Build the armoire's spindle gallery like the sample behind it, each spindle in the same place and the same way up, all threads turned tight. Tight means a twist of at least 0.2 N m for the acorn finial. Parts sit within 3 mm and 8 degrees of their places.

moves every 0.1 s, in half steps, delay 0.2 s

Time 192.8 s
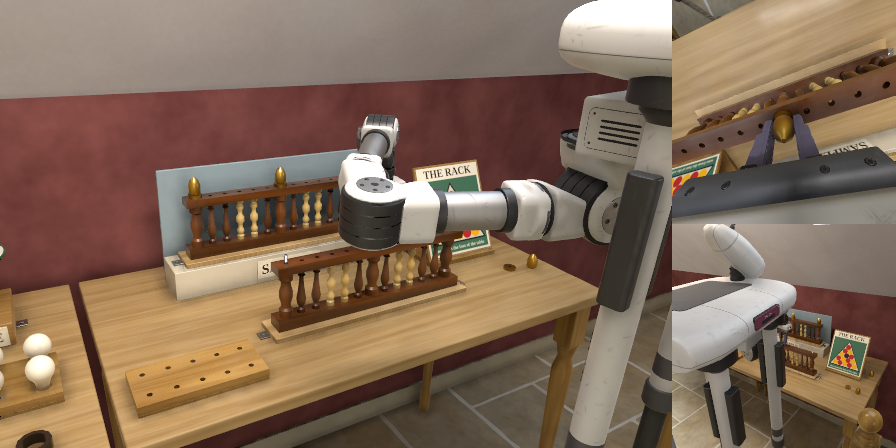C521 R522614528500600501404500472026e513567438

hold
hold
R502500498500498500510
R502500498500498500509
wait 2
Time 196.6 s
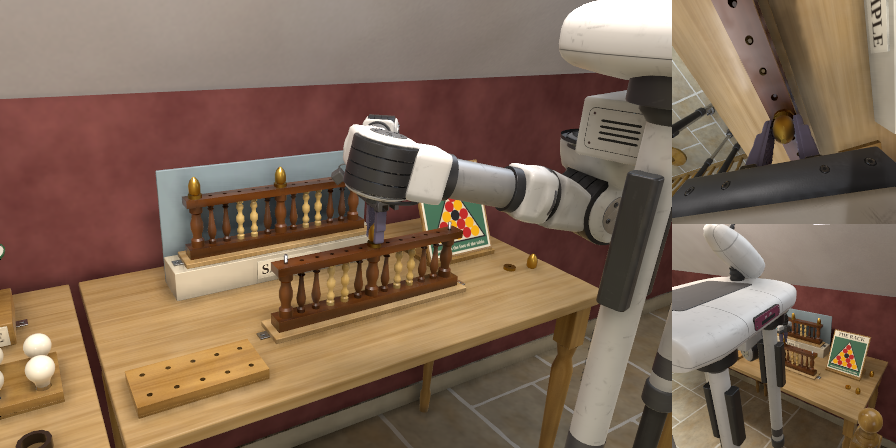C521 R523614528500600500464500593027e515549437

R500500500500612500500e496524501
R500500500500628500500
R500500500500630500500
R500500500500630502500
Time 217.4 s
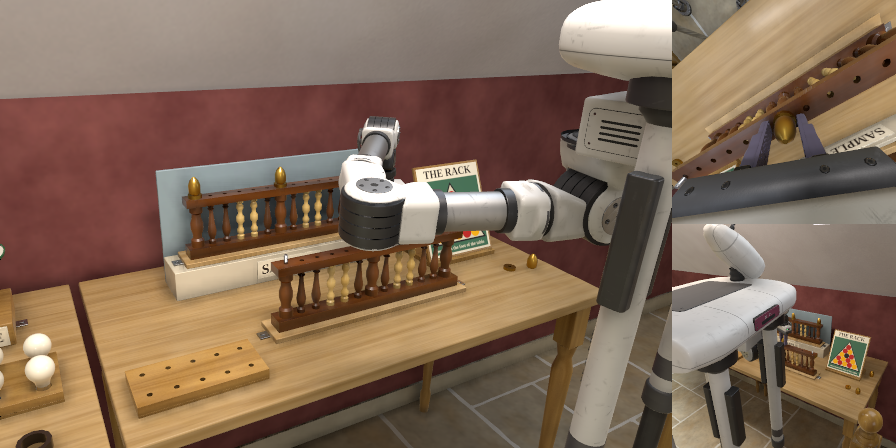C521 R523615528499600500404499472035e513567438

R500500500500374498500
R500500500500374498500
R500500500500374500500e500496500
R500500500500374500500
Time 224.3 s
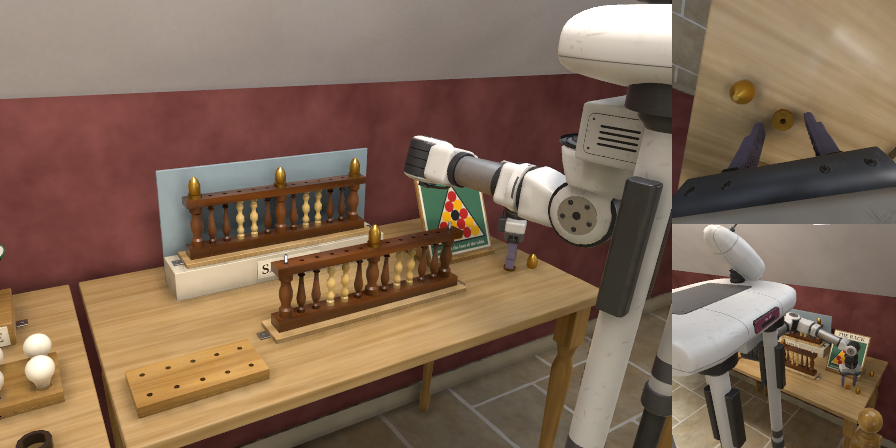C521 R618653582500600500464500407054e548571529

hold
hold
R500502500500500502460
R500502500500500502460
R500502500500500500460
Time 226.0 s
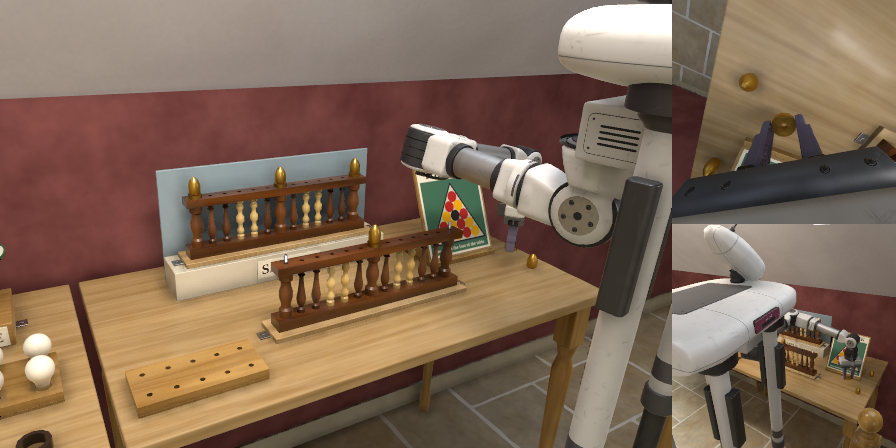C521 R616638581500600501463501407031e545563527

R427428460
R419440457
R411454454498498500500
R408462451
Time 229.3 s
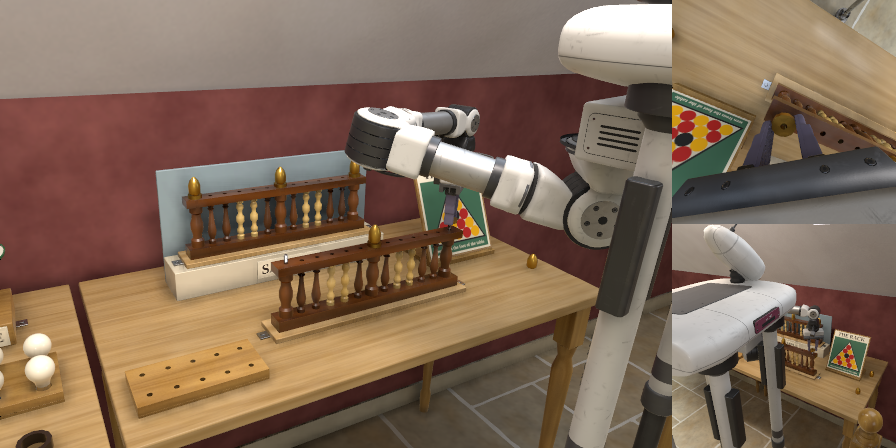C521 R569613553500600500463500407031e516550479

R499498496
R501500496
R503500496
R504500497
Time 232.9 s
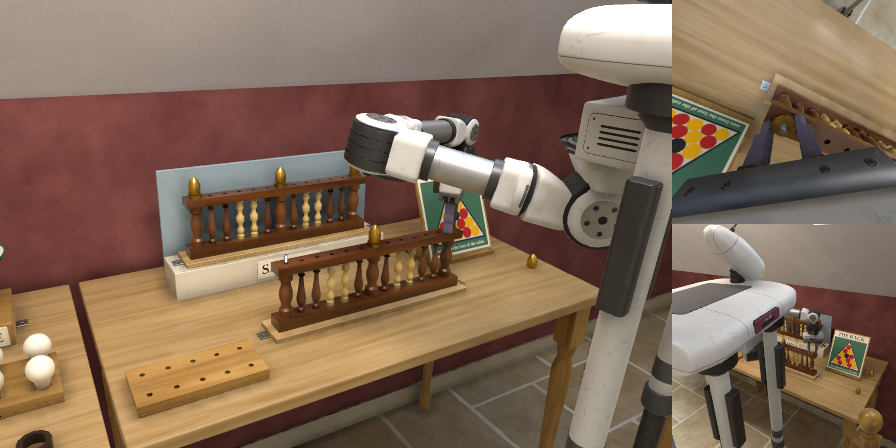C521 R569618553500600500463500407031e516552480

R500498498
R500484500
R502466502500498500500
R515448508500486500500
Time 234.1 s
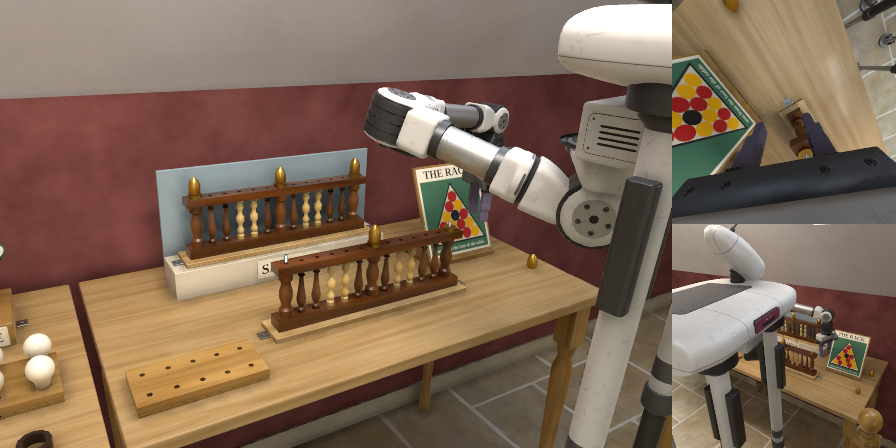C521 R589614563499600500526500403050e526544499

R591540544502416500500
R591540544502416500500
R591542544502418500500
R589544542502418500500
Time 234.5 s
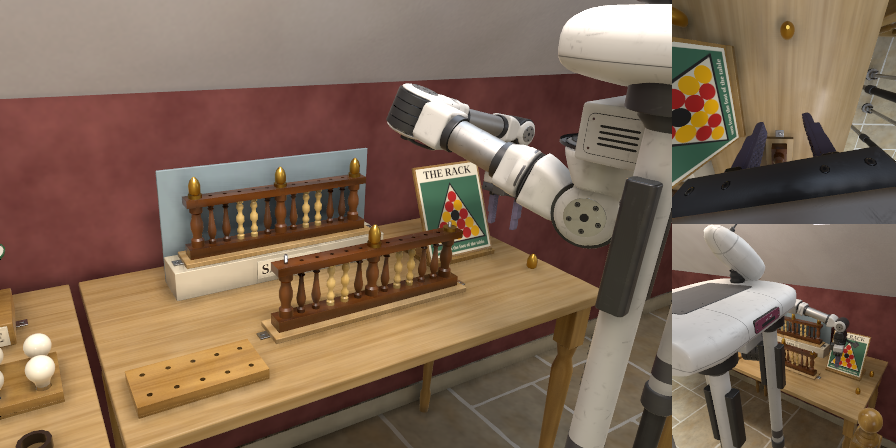C521 R608622572499600500575501433050e539544516

R585546542502420498500
R574560536502432498500
R557572528500446500500
R534570517500468500500
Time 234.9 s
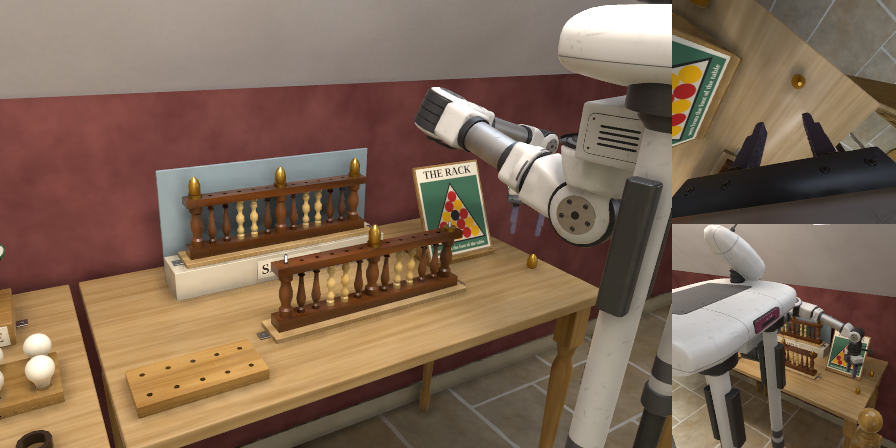C521 R626631580499600500599501484050e555548530

R515554508502484500500
R504530503
hold
hold
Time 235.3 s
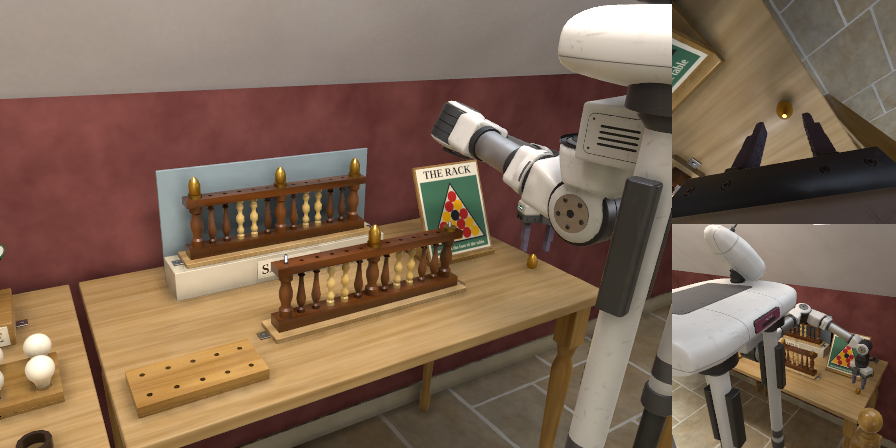C521 R634644584499600500599501511050e564555537

hold
R501508504
R501520508
R501534506
R500540502
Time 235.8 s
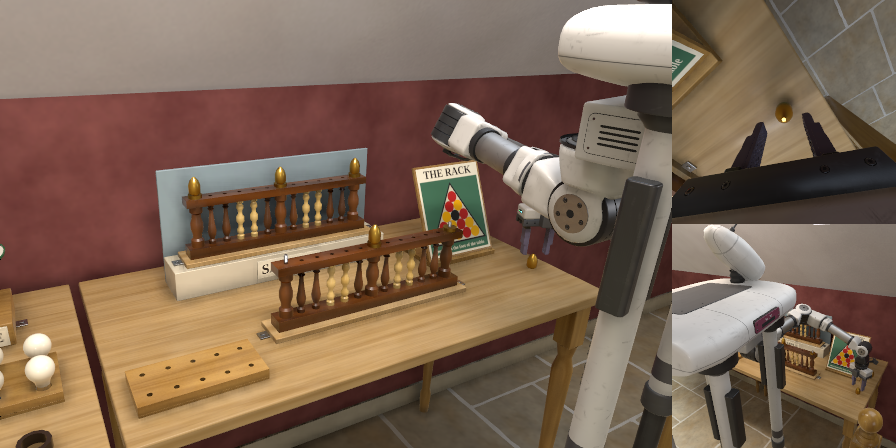C521 R634645585499600501599501511050e564556537

R500538500
R500532500500500500460
R500518500500500500460
R500506498500500500460
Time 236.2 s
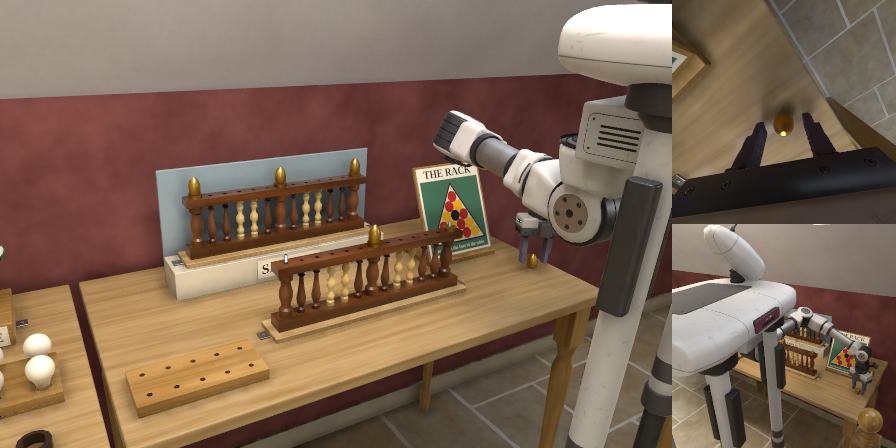C521 R634653586499600500599501511050e565561538

hold
R500500500
R500500500500500500464
hold
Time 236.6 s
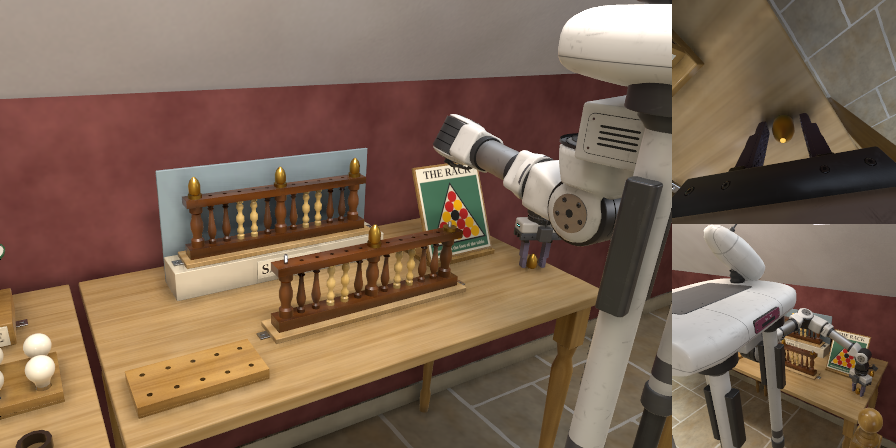C521 R635655585499600500599501511036e566562539

hold
R500498500
R496484499500498500500
R490464497500492500500
R468444486500470500500
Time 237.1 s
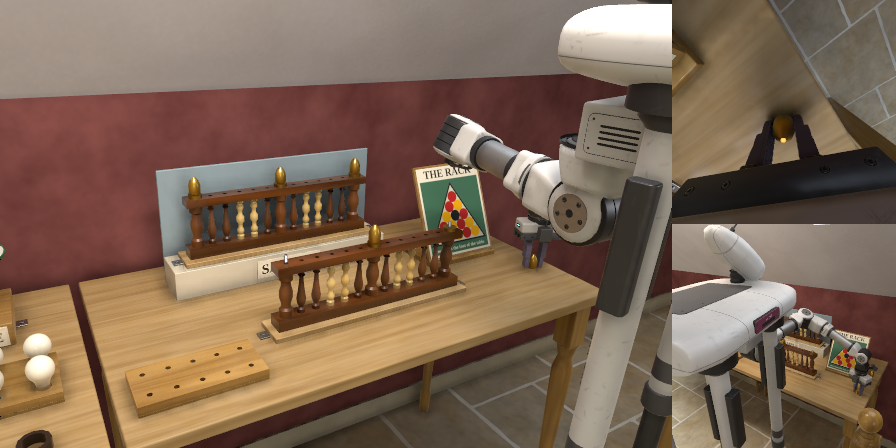C521 R634655585499600500599501511026e566562539

R445434473500446500500
R426432464500430500500
R422434461500424498500
R420438461500422500500
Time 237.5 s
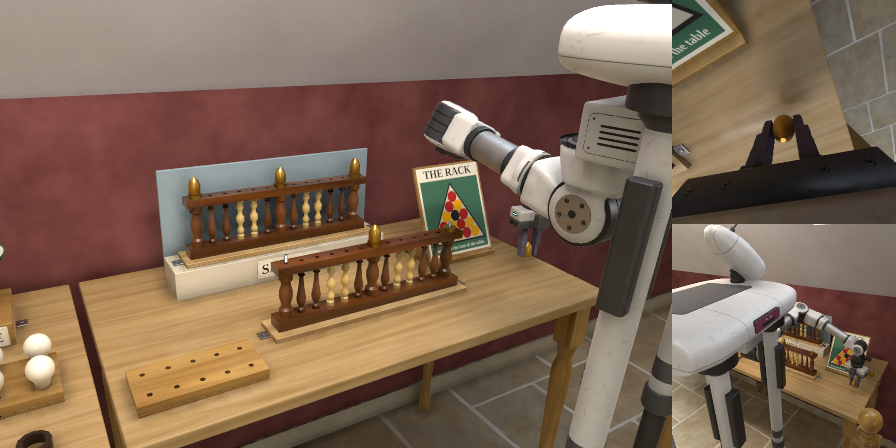C521 R627644582499600501593500536026e559555535

R419440459498420500500e432460432
R419440459498420500500e429478428
R416442461500420500500e423498423
R418440461500420500500e434490421
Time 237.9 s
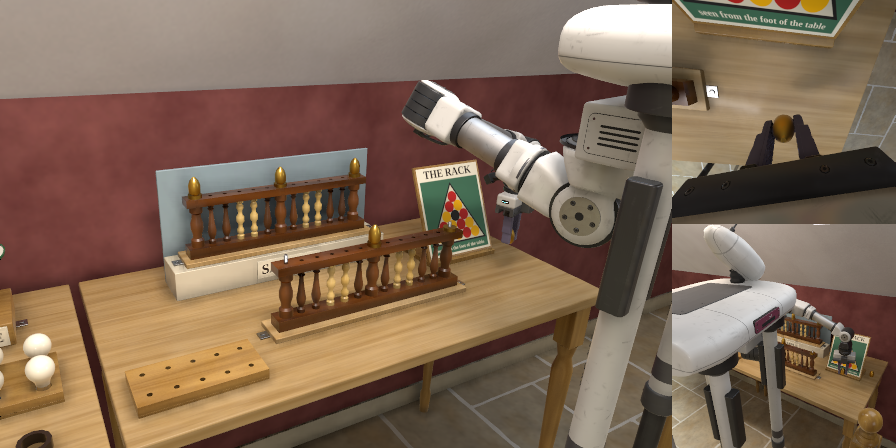C521 R611631574500600500561500579026e546543522

R419442459500420500500e438498419
R417442459500418500500e449488416
R417446459498418500500e455482413
R416448461498418500500e459490416
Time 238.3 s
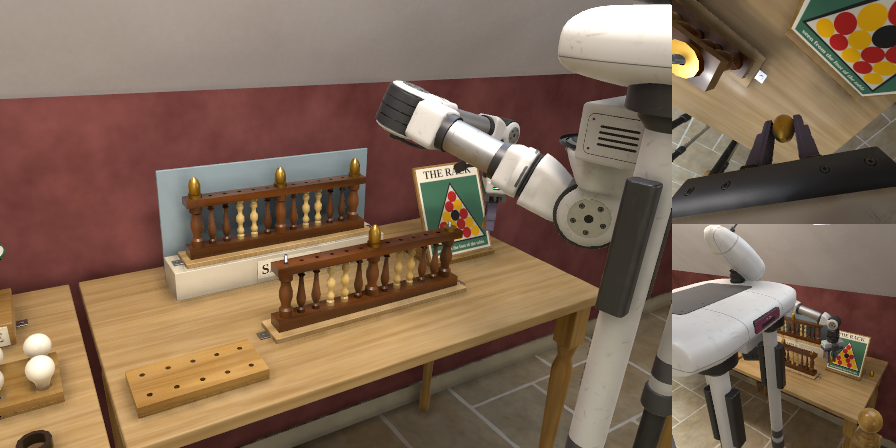C521 R594620566500600501509499600026e531542506

R420452461498422500500e464494419
R435468469500438500500
R455486476500456502500
R477496489500476502500
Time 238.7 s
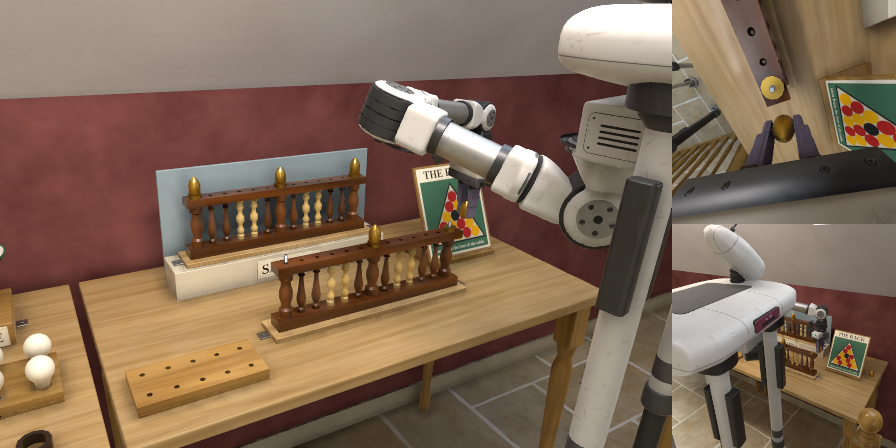C521 R577610558500600500455500589026e522540489

hold
hold
R500500500
hold
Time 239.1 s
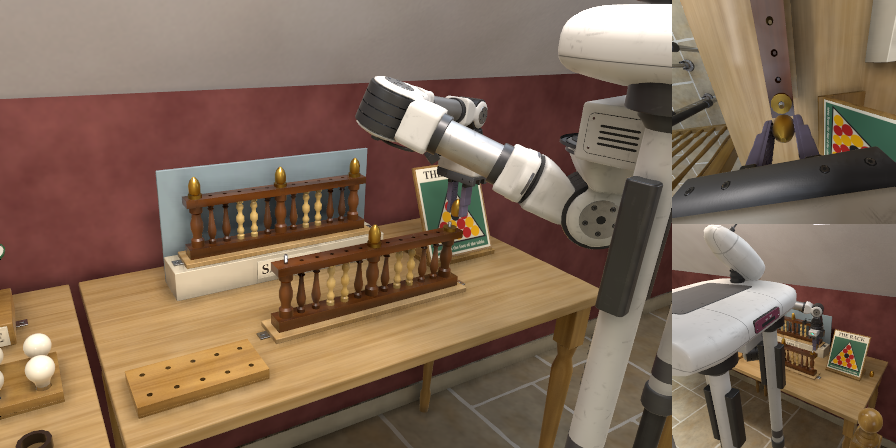C521 R573609556499600500442499582026e521538482

R496502497
R489506492
R483508490
R481508487
R487508490
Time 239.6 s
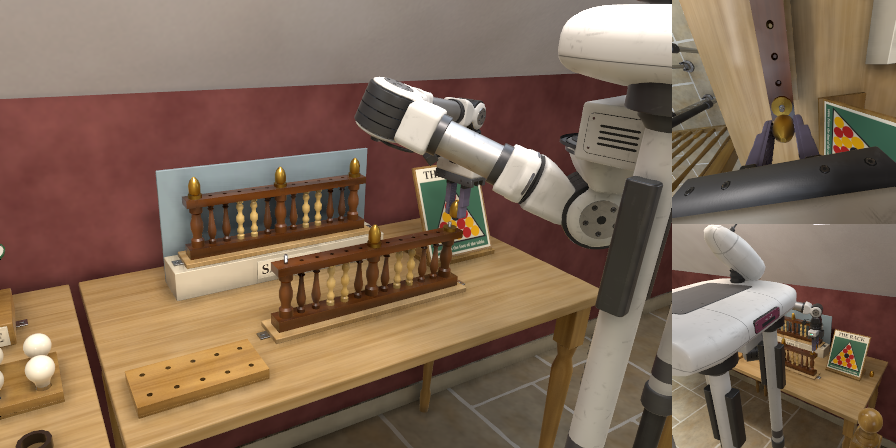C521 R571610555499600500442499582026e521538481

R493508495
R498510498
R502510500
R502512500
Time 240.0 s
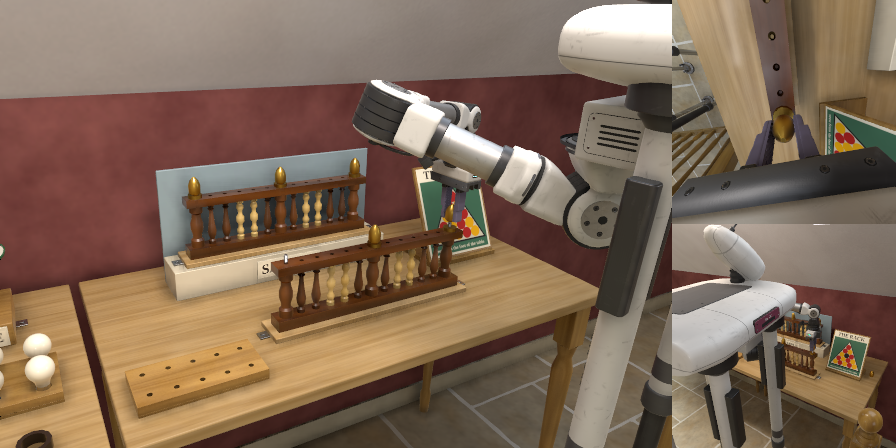C521 R569611553499600500443499582026e520539479

R502512500
R500510500
hold
hold
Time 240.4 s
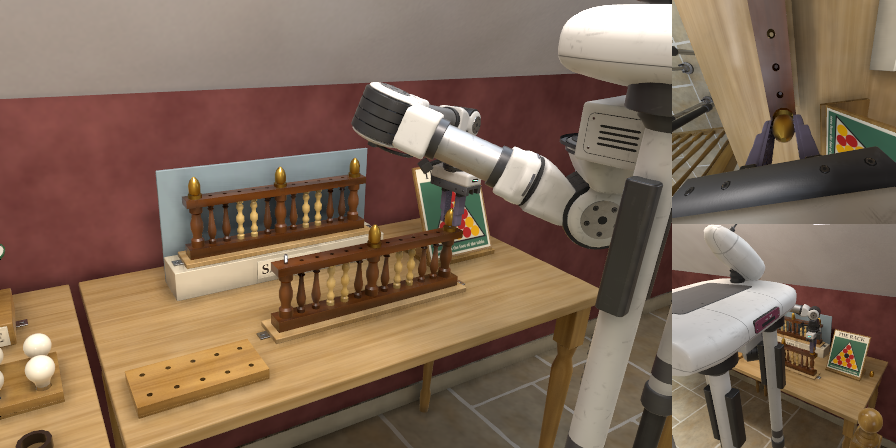C521 R569614553499600500442499582027e519540479

R502504498500548498500
R502504498500596498500
R502504498500624500500e488540500
R502504498500628500500
R502504500500628500500
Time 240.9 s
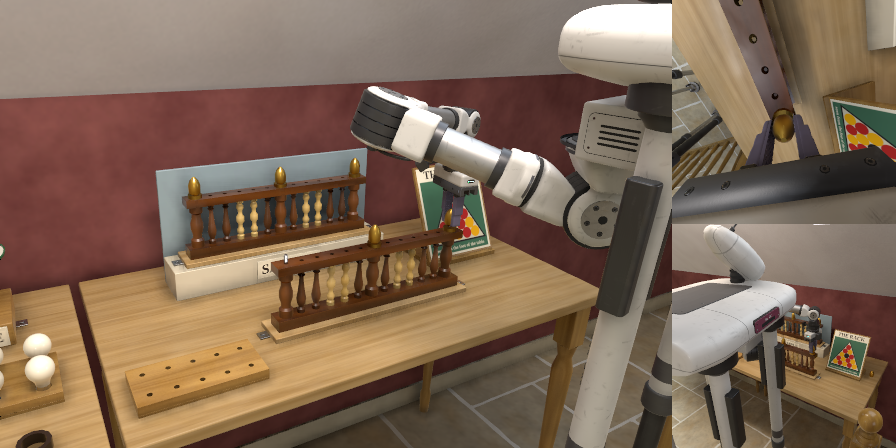C521 R569614553500600501470499595026e518542479

R502504500500628500500
R502504500500628500500
R502504500498628500500e492536503
R502504500498626500500
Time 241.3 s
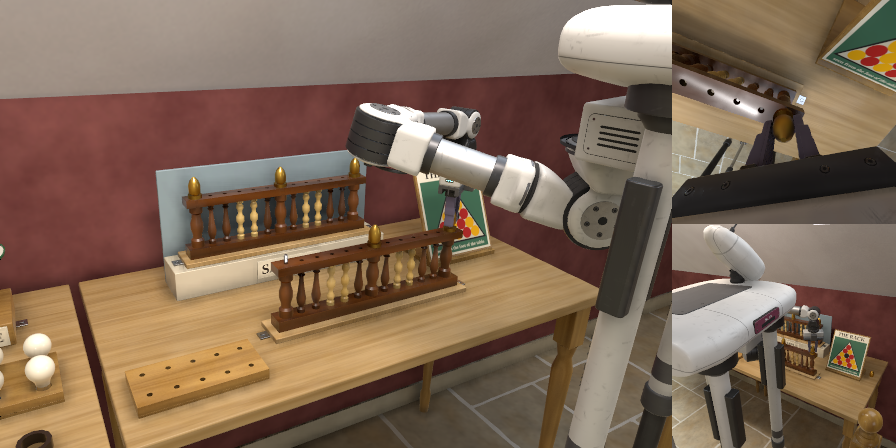C521 R569614553499600501553500585026e517548479

R502504502500626500500
R502504502500628500500
R502504502500628500500
R504504503500628500500
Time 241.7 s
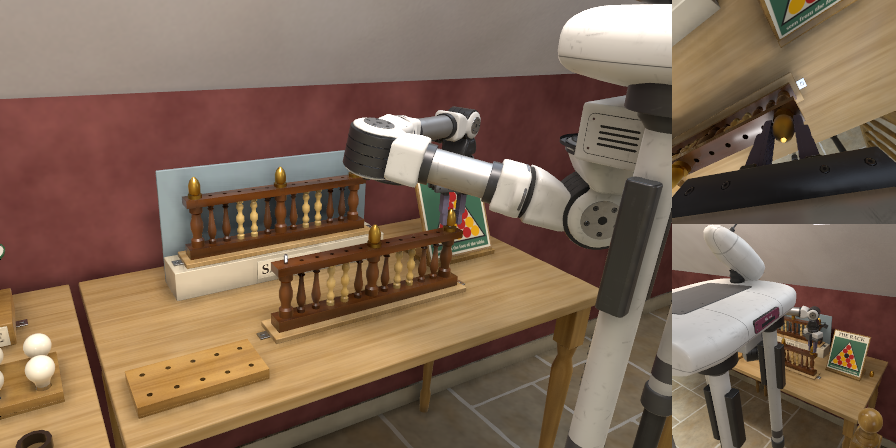C521 R569614553499600500599501514026e515554479

R504504503500628500500
R504504503500628500500e497528504
R504504503498628498500
R504504503498628498500
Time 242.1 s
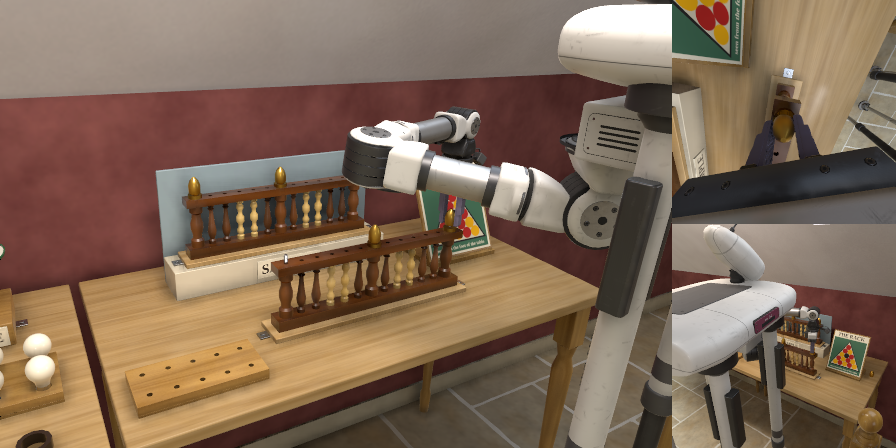C521 R568614553499600501574501433026e515558480

R506504503500628500500
R506504503500628500500
R506504503500628498500
R506504501498628498500e498524502
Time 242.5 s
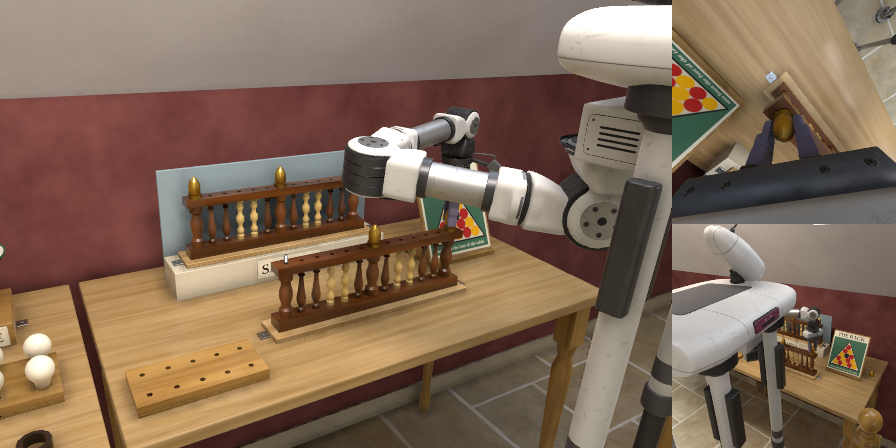C521 R568614553499600500496500400026e515562480

R506504501498626498500
R506504501498626500500
R506504501500628500500
R506504501500628500500
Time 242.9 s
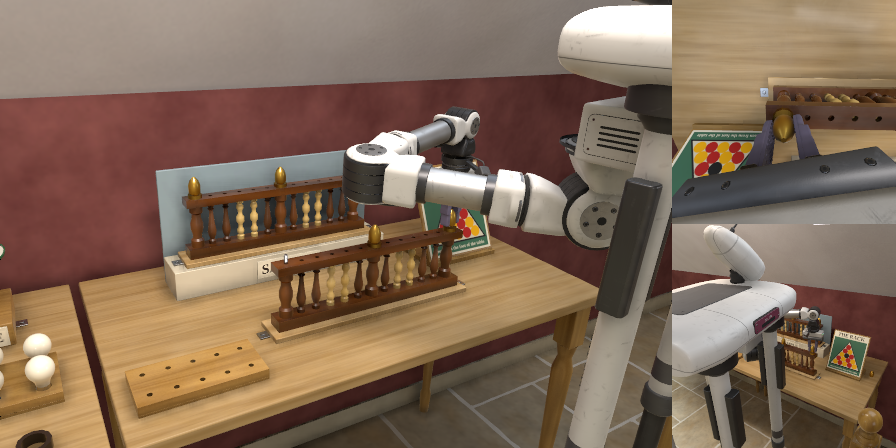C521 R568614553499600500421500439026e515566481

R506504501498620498500
R504504501498580498500e501518506
hold
R504504501
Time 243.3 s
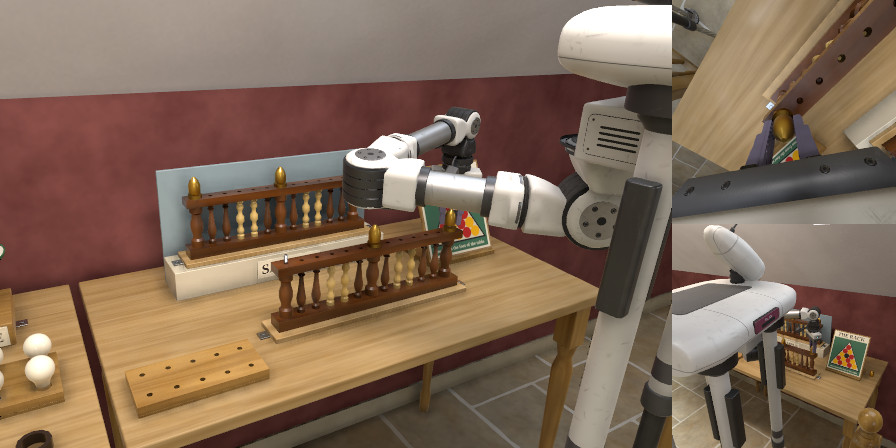C521 R569614553499600500402499520026e515567482

R504504501500502500500
hold
R504504501500500498510
R504504501500500498509
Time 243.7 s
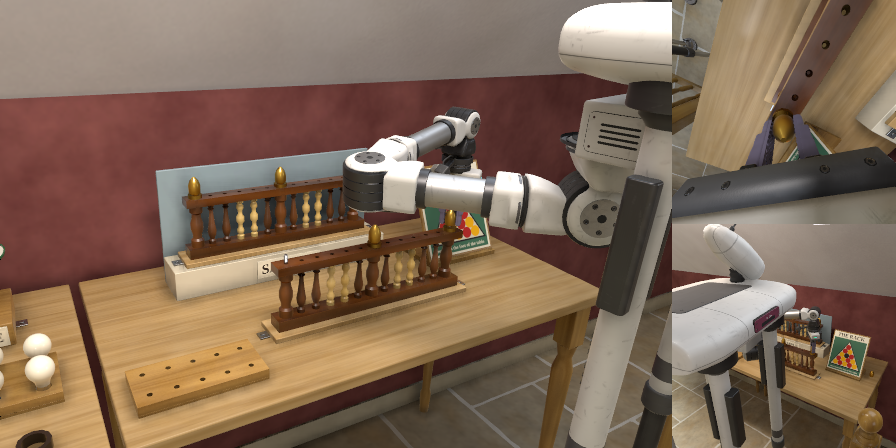C521 R569614553499600500406499534026e515569482

hold
hold
hold
hold
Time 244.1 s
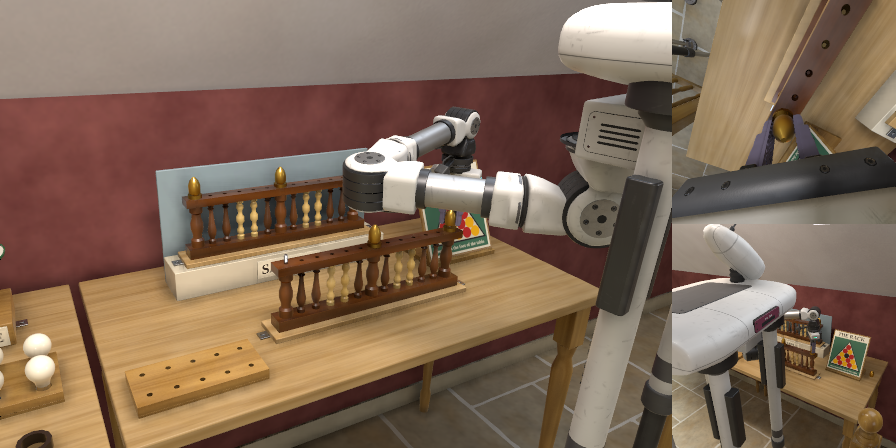C521 R569614553500600500406500534030e515569482

R500498500500474500500
R498498498500426500500
R498498498500388500500
R500498498500372500500
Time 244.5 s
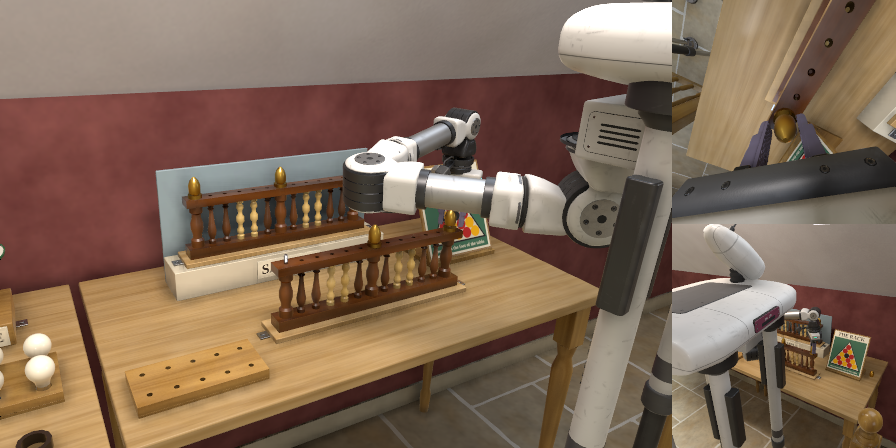C521 R569614553500600500404500529035e515569482

R500500500500370500500
R500500500500370500500
R500500500500372500500
R500500500500372500500
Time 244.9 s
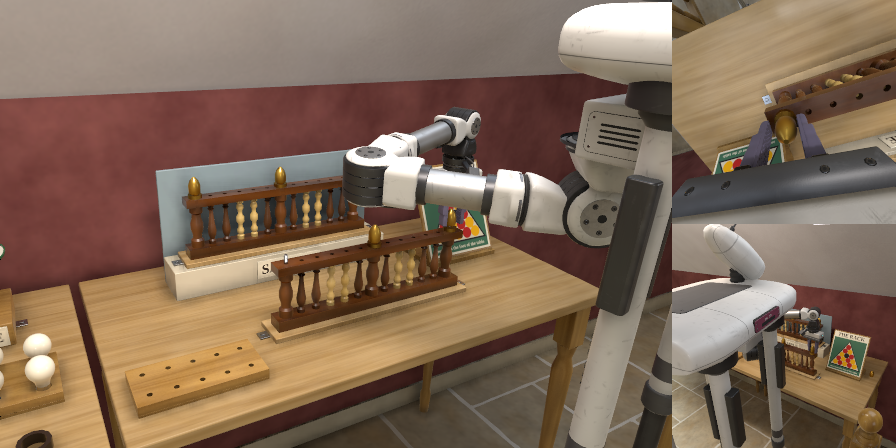C521 R569614553500600500414500450035e515566481

R500500500500370500500
R500500500500370500500
R500500500500370500500
R498500500500372500500
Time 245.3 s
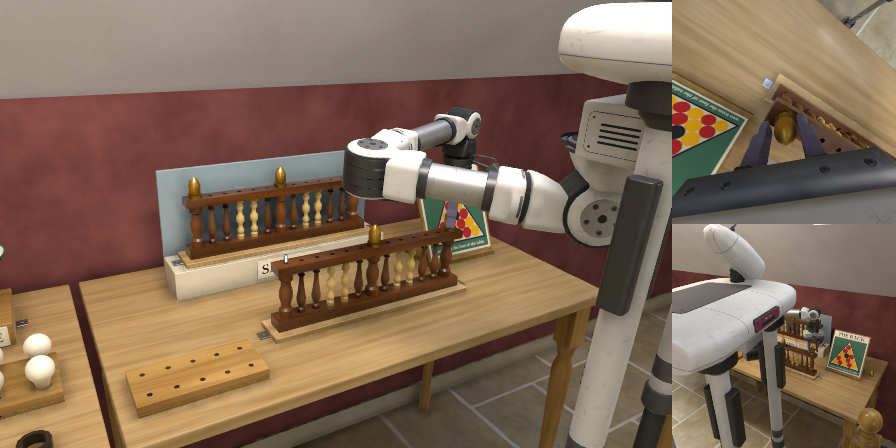C521 R569614553500600500485500401035e515562481

R498500500502372500500e501490496
R500500500500372500500
R502500500500370500500
R500500500500370500500
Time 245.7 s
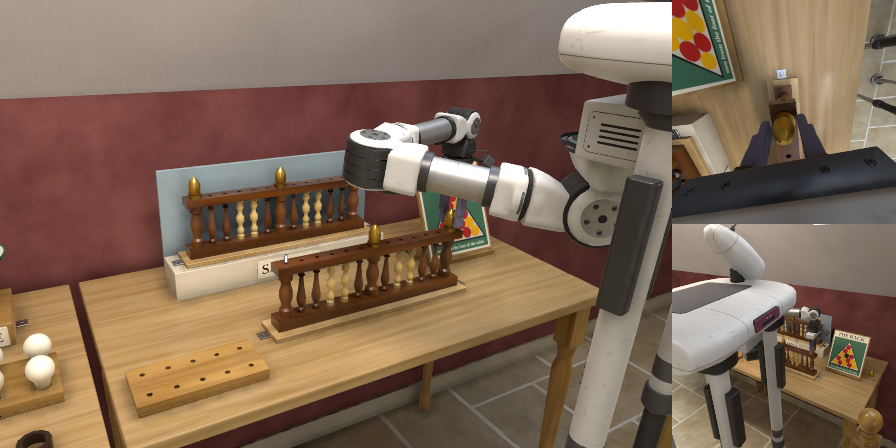C521 R569614553500600500568500427035e515559480

R500500500502370500500
R500498500502372500500
R500500500500372500500
R500500500500372500500
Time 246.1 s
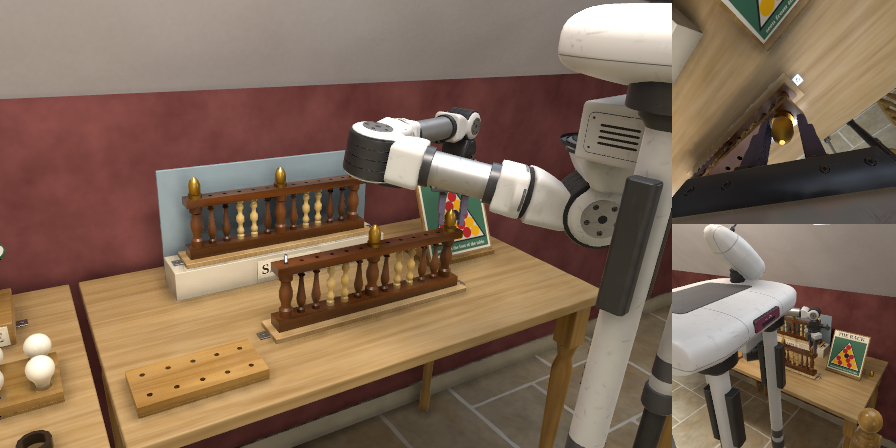C521 R569614553500600500600500508035e515555480

R500500500500370500500
R500500500500370500500
R500500500500398500465
R500500500500446500500
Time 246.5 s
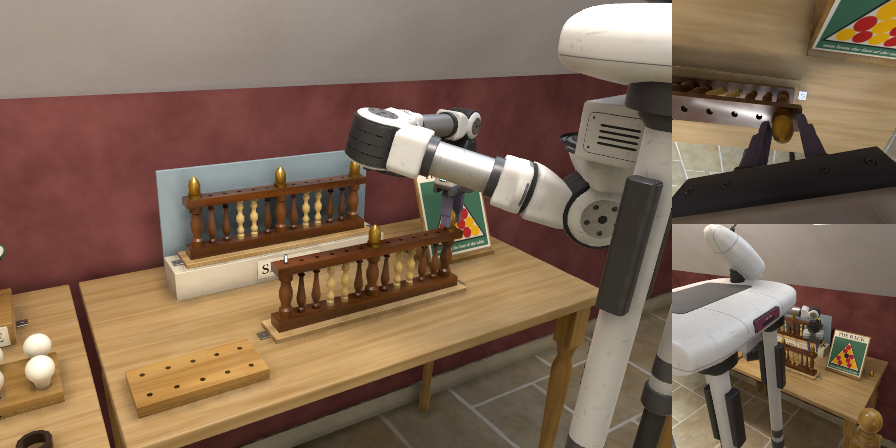C521 R569614553499600500557500582035e517549480

hold
R500500500500498500500
hold
hold
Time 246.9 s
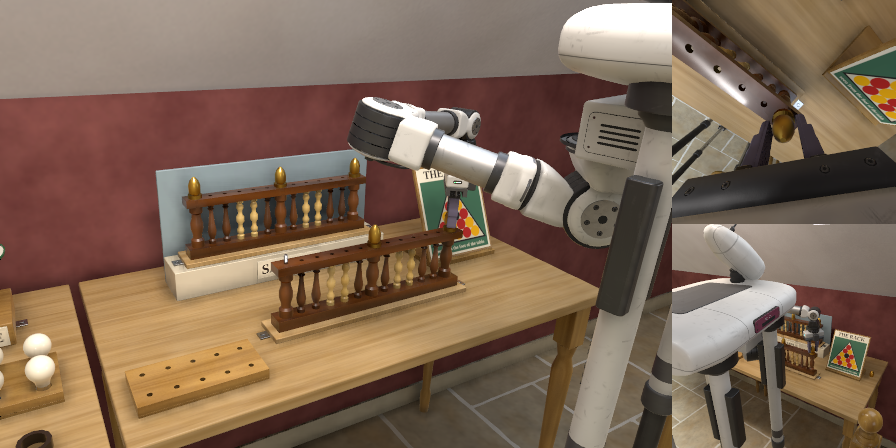C521 R569614553500600500513500599027e517545479

R500500500500528500500
R500500500500574500500
R500500502500612500500e492534501
R500500502500626500500
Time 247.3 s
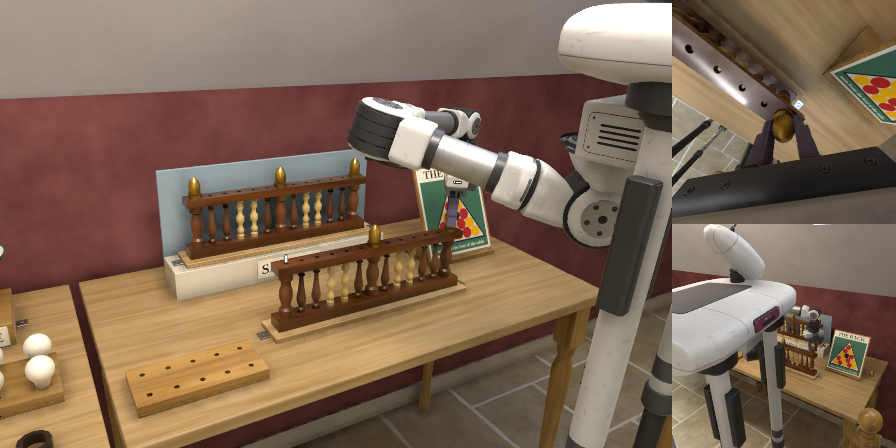C521 R569614553500600500519500598026e517546479

R500500502500630500500
R502500502500630500500
R501500504500630500500
R501500504500630500500
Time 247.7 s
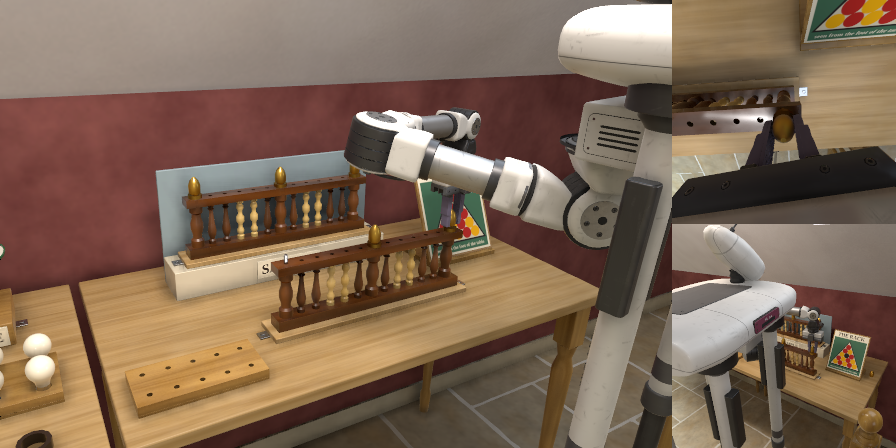C521 R569614553499600500585500553026e516552479

R503500504500630500500e497532508
R503500504500628498500
R505500505500628498500
R506500503500630498500
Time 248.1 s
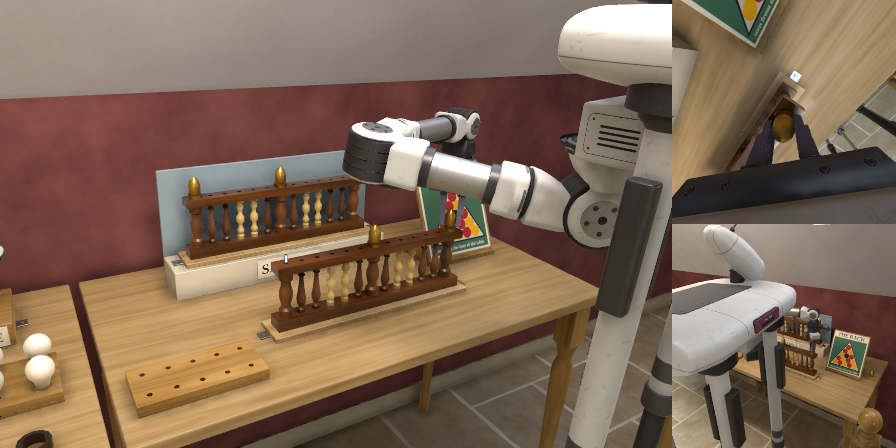C521 R568614553499600500594501467026e515557480

R506500503500630498500
R506500503500630498500
R508500503500630498500
R508500501500630498500e499522504
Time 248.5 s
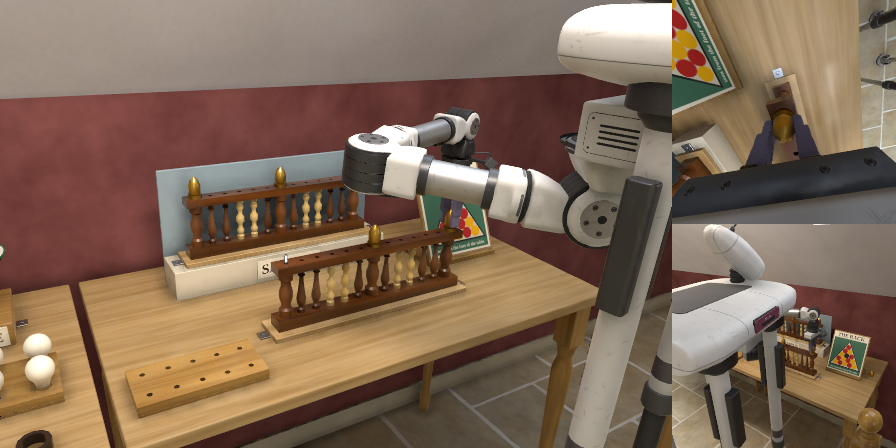C521 R568614553499600500534501406026e515561480

R508500501498630500500e499522506
R508500499498630500500e501522508
R506500499498630500500
R506500499498630500500
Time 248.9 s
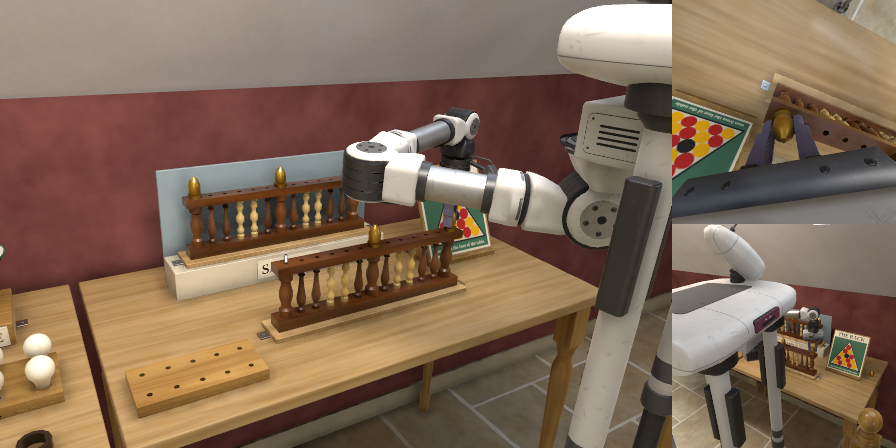C521 R568614553499600501447500415026e514565481

R506500499498630500500
R506500499498630500500
R504500499498604500500
R504500499498556500500
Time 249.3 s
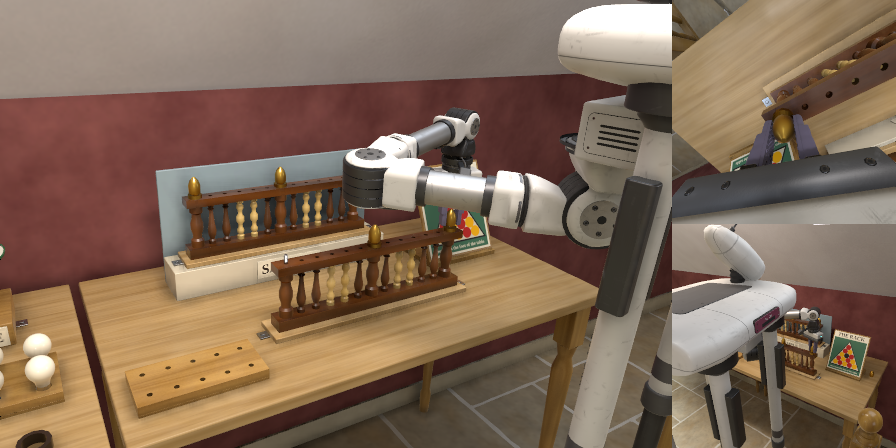C521 R569614553499600501401500488026e515567481

hold
hold
hold
R502500498500500500510
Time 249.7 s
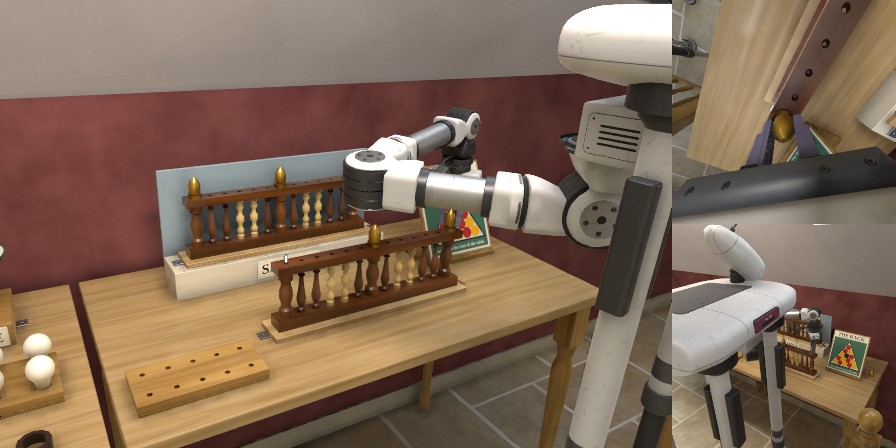C521 R569614553500600500406499535026e515568482

R502500498500500500509
hold
hold
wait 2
R500500500500472500500
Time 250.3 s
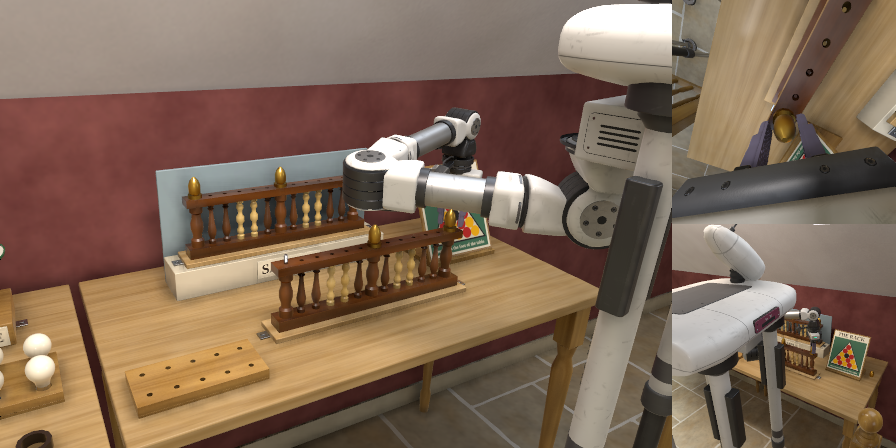C521 R569614553500600501406499535035e515568482

R500500500500424500500e500498500
R500500498500386500500
R500500500500374500500
R500500500500372500500
